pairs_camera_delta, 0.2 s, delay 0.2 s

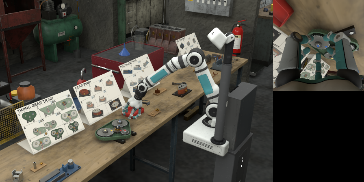R -49 165 2413, -38 79 49, -57 21 -79, 56, tips 0 -36 147, 34 -11 147, 21 29 147, -22 29 147, -34 -11 146. Base. Camera 1247, 0 -91 -41

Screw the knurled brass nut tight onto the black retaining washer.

position x=+60 y=-28 z=+64 rotation rx=+9.8 ry=-5.2 rz=+5.3 thumb thumb_x=+0 thumb_y=+0 thumb_z=+0 index index_x=+0 index_y=+0 index_z=+0 middle middle_x=+0 middle_y=+0 middle_z=+0 ring ring_x=+0 ring_y=+0 ring_z=+0 little little_x=-1 little_y=-1 little_z=+0 | base forward=+0 left=+0 turn_left=+0.0
